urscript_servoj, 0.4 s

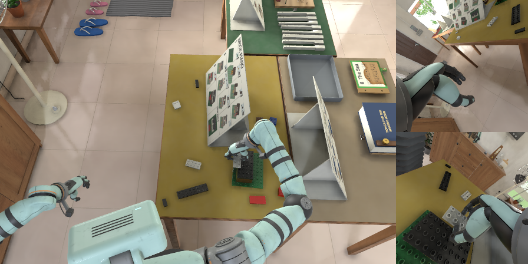R joints 35 69 -14 83 136 -106 -24, 472 -393 863, -17 -2 -99, 32 94 -8, 18, tips 14 16 91, 14 55 92, 5 37 58. L joints 52 80 -41 132 86 -69 52, 447 201 918, 0 0 -100, -82 57 0, 39, tips 12 -13 104, 18 -65 105, 3 -65 105. Torso joints 197. Base. Camera -41 -119 2014, 50 -11 -86, -22 -98 0
servoj([0.6085, 1.2015, -0.2505, 1.4558, 2.3774, -1.8512, -0.4143]) # right
rq_move(199) # right
set_thumb([0.014, 0.016, 0.091]) # right
set_index([0.014, 0.055, 0.092]) # right
set_middle([0.005, 0.037, 0.058]) # right
servoj([0.9108, 1.3942, -0.7109, 2.2986, 1.5023, -1.2100, 0.9014]) # left
rq_move(133) # left
set_thumb([0.012, -0.013, 0.104]) # left
set_index([0.018, -0.065, 0.105]) # left
set_middle([0.003, -0.065, 0.105]) # left
set_torso([0.197])
set_base([0.000, 0.000, 0.0000])

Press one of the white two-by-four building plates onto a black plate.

servoj([0.7396, 1.1861, -0.3200, 1.1287, 2.4560, -2.0223, -0.5074]) # right
rq_move(207) # right
set_thumb([0.014, 0.017, 0.090]) # right
set_index([0.015, 0.052, 0.091]) # right
set_middle([0.005, 0.037, 0.057]) # right
servoj([0.9107, 1.3958, -0.7103, 2.3007, 1.5023, -1.2100, 0.9026]) # left
rq_move(131) # left
set_thumb([0.013, -0.013, 0.104]) # left
set_middle([0.003, -0.066, 0.105]) # left
set_base([0.000, 0.000, -0.0002])
